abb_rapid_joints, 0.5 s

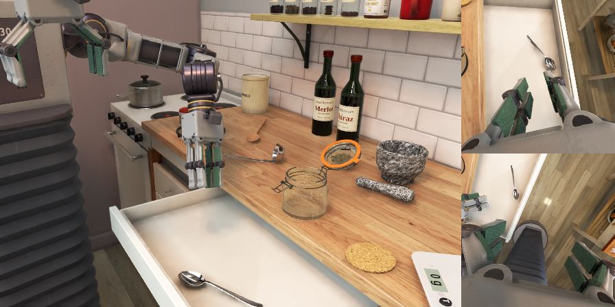R joints 116 20 -91 90 -66 97 -109, 508 19 1307, 0 0 -100, 0 -100 0, 112. L joints 13 74 -19 127 70 -67 44, 510 294 1050, 39 -26 -88, -2 -96 28, 33. Torso joints 455. Camera 1140 -193 1421, -70 62 -36, 67 75 0
T_ROB_R: MoveAbsJ [115.6,20.2,-91.3,90.3,-66.0,97.3,-108.6], vmax, fine, tool0;
T_ROB_R: g_MoveTo 111.9;
T_ROB_L: MoveAbsJ [13.0,74.0,-19.5,127.1,70.4,-66.8,43.6], vmax, fine, tool0;
T_ROB_L: g_MoveTo 32.8;
Set_torso [455.3];

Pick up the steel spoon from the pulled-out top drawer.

T_ROB_L: MoveAbsJ [17.0,69.9,-22.0,125.4,68.6,-71.5,44.6], vmax, fine, tool0;
